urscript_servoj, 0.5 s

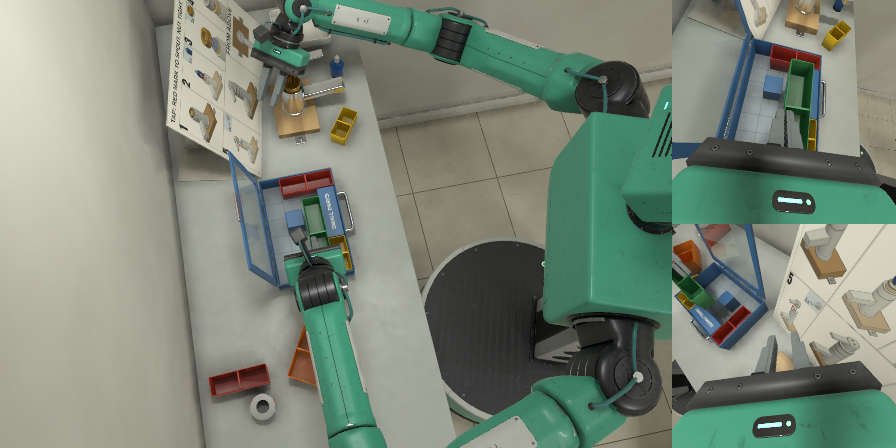R joints 54 36 -28 76 -95 87 -49, 734 -267 150, 22 67 -71, 95 -32 0, 21. L joints 97 39 -111 108 -84 29 -4, 589 32 106, 21 -66 -72, -93 -36 5, 2. Torso joints 577. Base. Camera 483 397 1296, 5 -33 -94, -99 -15 0
servoj([0.9457, 0.6219, -0.4890, 1.3238, -1.6621, 1.5209, -0.8600]) # right
rq_move(207) # right
servoj([1.6975, 0.6873, -1.9396, 1.8930, -1.4745, 0.5077, -0.0615]) # left
rq_move(251) # left
set_torso([0.577])
set_base([0.000, 0.000, 0.0000])

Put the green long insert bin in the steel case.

servoj([1.6857, 0.6693, -1.9424, 1.8702, -1.4798, 0.4945, -0.0636]) # left
rq_move(255) # left
set_base([0.000, 0.000, -0.0007])
